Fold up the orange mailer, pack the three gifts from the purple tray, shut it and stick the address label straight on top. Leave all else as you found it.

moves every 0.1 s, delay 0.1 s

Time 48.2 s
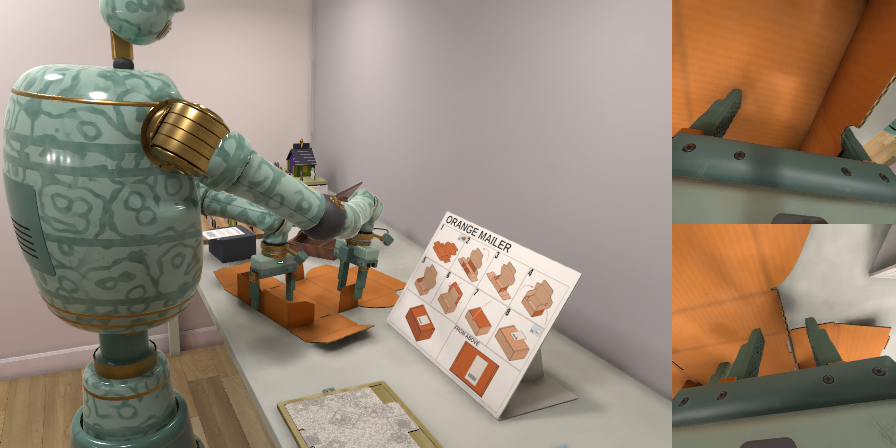C517 R512646601487598489565500424050e496577540 L466654605496600497425495434095e402588635

R502503502500501500466 L498510501497500503496
R503504503500502500460 L499510501
R503503503500502500460 L498510501
hold
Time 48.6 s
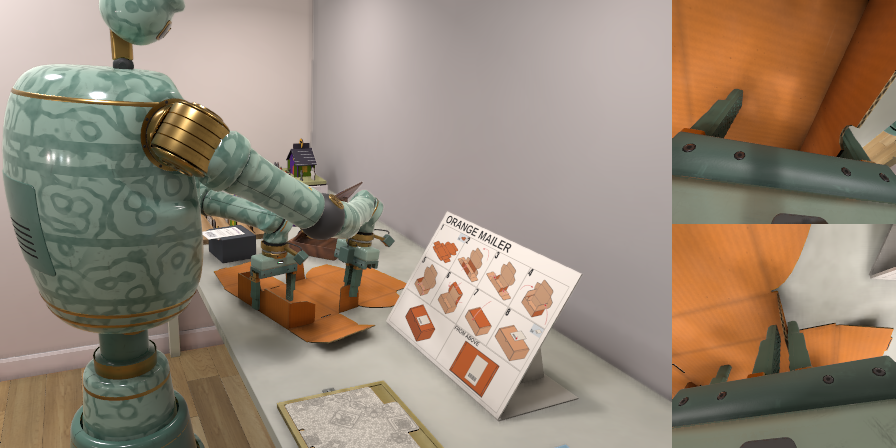C517 R513647601487599489564500423002e496577541 L466654606497600497425496434093e402588635

hold
R501501501501500499500
R500498500506500494500
R498496497511500487500
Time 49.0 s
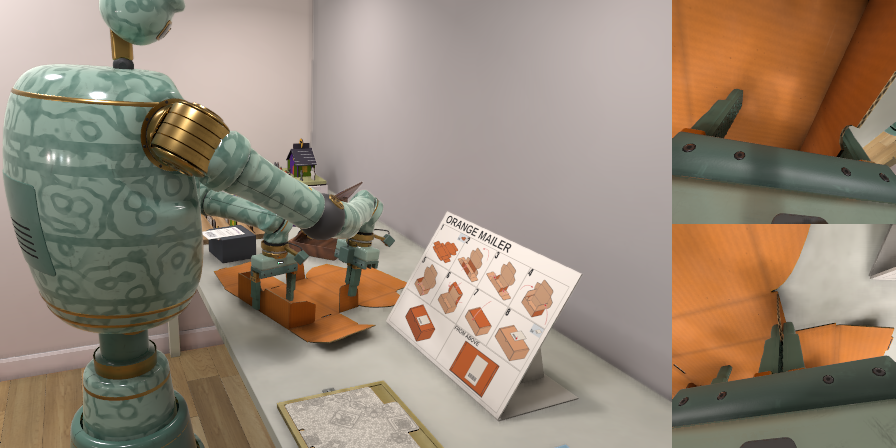C517 R513646601489599490564500423002e496577541 L466654606497600497425496434093e402588635

R495494494515500482500
R494494492517500480500
R493495492517500480500
R492495491518501479500
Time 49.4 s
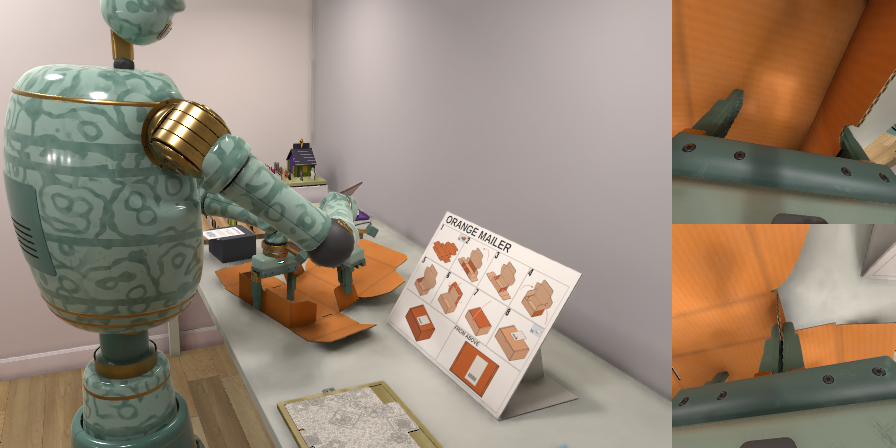C517 R510644599516598513564500423002e500584522 L467654606497600497425496434092e402588635

R492497491518501479500
R492497491517500480500
R493498492515500481500
R494499493513500484500
